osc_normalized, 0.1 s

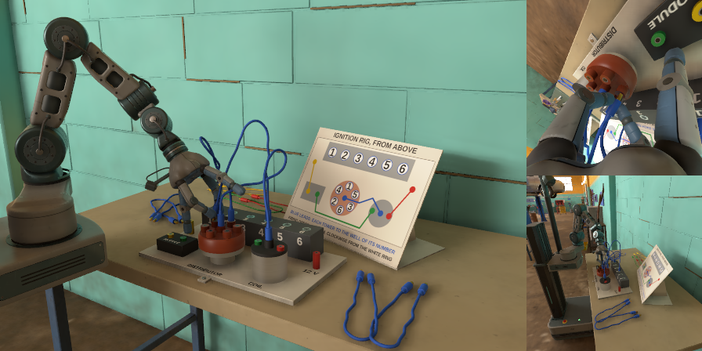R 394 -190 114, 13 -61 -78, 98 20 0, 10, tips 0 -13 157, 109 0 151, 0 16 157, -100 0 155. Base. Camera -398 -1075 529, 71 65 -27, 67 -74 -2

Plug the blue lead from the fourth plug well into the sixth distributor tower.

[0.000, 0.000, 0.000, 0.000, 0.000, 0.000, 1.00, 0.000, 0.000, 0.000, 0.000, 0.000, 0.000, 0.000, 0.000, 0.000, 0.000, 0.000, 0.000, 0.000, 0.000, 0.000]
